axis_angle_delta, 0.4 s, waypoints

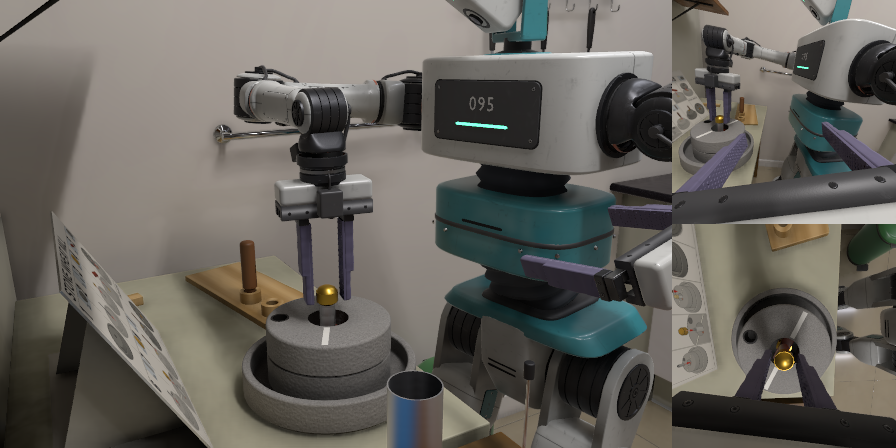R 409 -50 152, 0 1 -100, -94 35 0, 43. L 247 236 265, -25 -95 -17, -93 19 30, 128. Base. Camera 858 605 476, -56 -78 -27, -81 59 -3

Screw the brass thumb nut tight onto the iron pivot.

right position: 0.0 0.0 0.0; rotation: -0.16 -0.37 -0.91 0.2; gripper: 0.3
left position: -0.1 0.1 0.0
base: 0.0 0.0 0.0
